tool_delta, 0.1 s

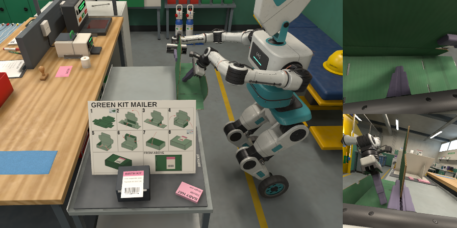R 37 768 1473, 2 -1 -100, -100 -8 -2, 2. L 82 872 1404, -52 81 29, -2 -35 94, 0. Base. Camera 1691, 0 63 78, 100 0 0

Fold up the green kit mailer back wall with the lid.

R495505500500500505498 L496496507501499500501 B500500500
